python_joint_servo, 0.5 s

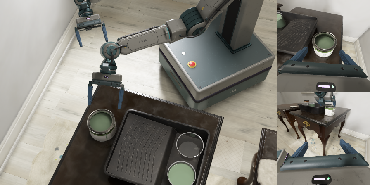R joints 29 3 50 74 -78 77, 673 -80 605, 17 92 -35, 99 -15 9, 110. L joints 33 -9 60 -57 -67 -112, 769 284 667, 48 66 -58, 81 -59 0, 110. Torso joints 619. Camera 922 997 1891, -20 -48 -85, -89 45 -4
right.servo_j([0.508, 0.048, 0.866, 1.283, -1.364, 1.337])
right.gripper.move(0.110)
left.servo_j([0.578, -0.155, 1.039, -0.994, -1.162, -1.950])
left.gripper.move(0.110)
torso.move(0.619)

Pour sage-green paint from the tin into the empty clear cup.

left.servo_j([0.677, -0.083, 0.788, -0.985, -1.048, -1.827])
